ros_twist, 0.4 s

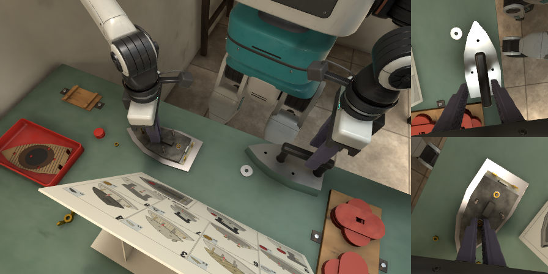R 440 -146 38, 0 0 -100, 87 49 0, 9. L 325 210 120, 0 -1 -100, -99 -13 0, 46. Base. Camera 666 118 580, -46 -24 -86, -52 85 4

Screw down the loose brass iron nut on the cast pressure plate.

right_twist: {linear: {x: -0.004, y: 0.001, z: 0.000}, angular: {x: 0.00, y: 0.01, z: -1.84}}
right_gripper: {position: 0.024}
left_twist: {linear: {x: 0.000, y: 0.000, z: 0.000}, angular: {x: 0.00, y: 0.00, z: 0.00}}
left_gripper: {position: 0.046}
cmd_vel: {linear: {x: 0.000, y: 0.000}, angular: {z: 0.000}}
